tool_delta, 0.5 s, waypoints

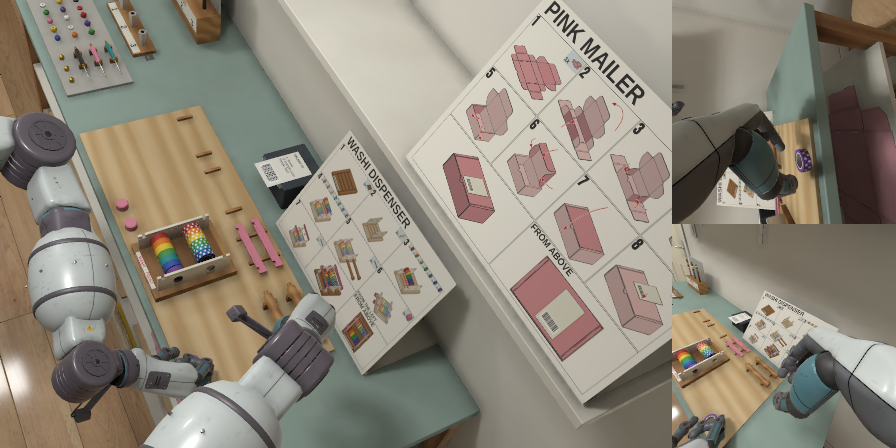R 87 1093 599, -24 95 20, 64 0 77, 26, tips 21 35 153, 30 81 155, 6 81 155. L -77 1330 662, 23 64 73, -95 1 30, 29, tips 22 -24 153, 22 -92 155, 9 -54 92. Base. Camera 1388, 12 79 61, 99 -16 0

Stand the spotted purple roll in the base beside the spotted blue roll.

R500500500500500500501t500500500i500500500m500500500 L523501518499500501499t500501500i500500500m500500500 B500500500
